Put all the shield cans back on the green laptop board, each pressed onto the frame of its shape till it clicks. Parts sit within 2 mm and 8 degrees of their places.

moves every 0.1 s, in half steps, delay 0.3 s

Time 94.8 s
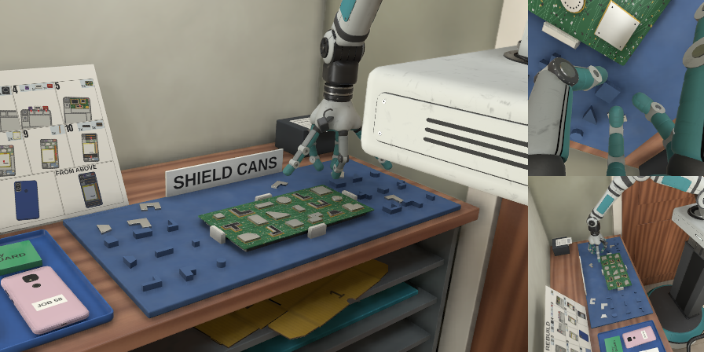C520 R545597542500600499473501596040t500472647i608465634m516522647r484523647l387463629e561459474

R515518536502490500500
R507520516
R503512505
hold
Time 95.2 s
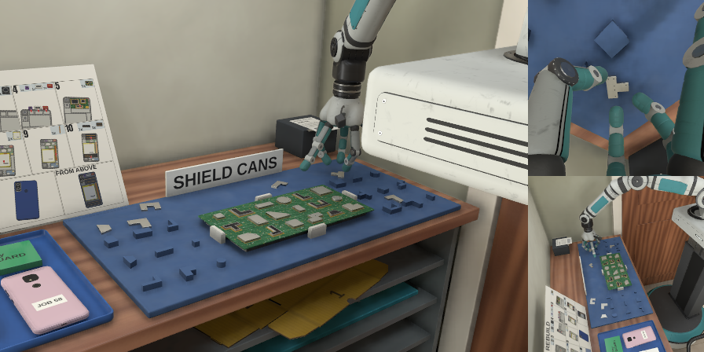C520 R551600558500600499460501592040t500472647i608465634m516522647r484523647l387463629e566473479

R500498498
hold
hold
hold
R499498496
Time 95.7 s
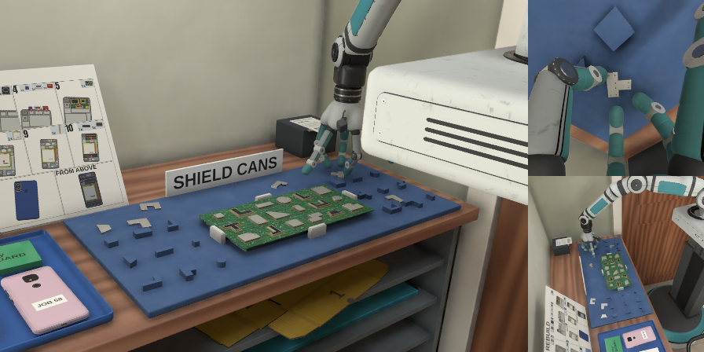C520 R552603559500600500459500591040t500472647i608465634m516522647r484523647l387463629e567477479

R497498495
hold
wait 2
R501506496
R501514494
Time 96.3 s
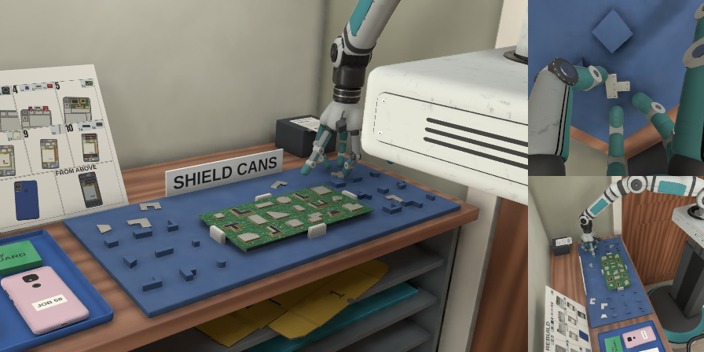C520 R551603559500600500459500591040t500472647i608465634m516522647r484523647l387463629e566477479

R501512496
R500502498
hold
hold
R500498498t500502500i505498495m498498500r501498500
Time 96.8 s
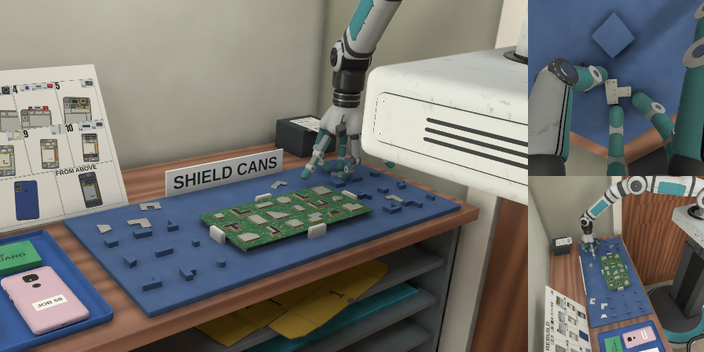C520 R552605558500600500459500591040t500472647i608465634m516522647r484523647l387463629e566479479

R500500498t500505500m496495500r503495500
Rt500505500
Rt500505500m496495500r503495500
Rm499498500r501498500
Rt500503498i503499497m498497498r502497498l501500500
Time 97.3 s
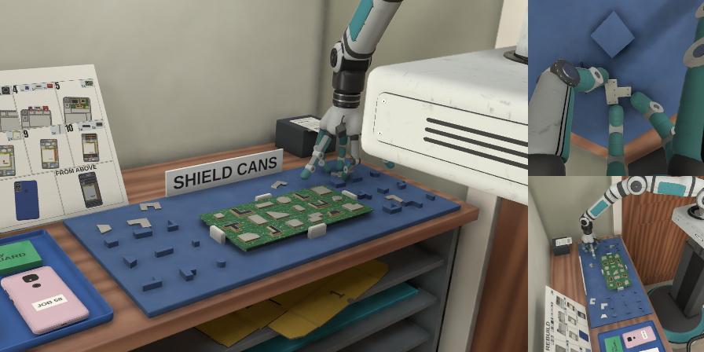C520 R551605559500600500459500591035t500475647i608465633m515520647r485520647l387463629e566479480

Rt500505497i501500500m497495497r503496497l503501503
R501496496i498501501l505502505
R499482496500498500500t500504498i497501502m497496498r503496498l506502505
R495468493500494500500t500504499i494502505l506502505
